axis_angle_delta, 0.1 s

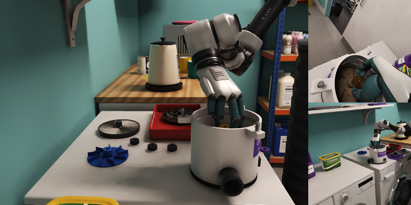R 479 -303 122, -1 0 -100, 70 71 0, 37, tips 15 20 124, 24 72 125, 7 73 125, -10 40 60, -22 40 54. Base. Camera 1071 -185 354, -86 -43 -28, -44 90 -3

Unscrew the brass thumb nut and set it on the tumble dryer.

position: 0.0 0.1 0.1; rotation: -0.01 -0.01 -1.00 29.7; gripper: 3.8; thumb: 0.0 -0.1 0.0; index: 0.0 0.1 0.0; middle: 0.0 0.1 0.0; ring: 0.0 0.0 0.2; little: 0.1 -0.1 0.4
base: 0.0 0.0 0.0
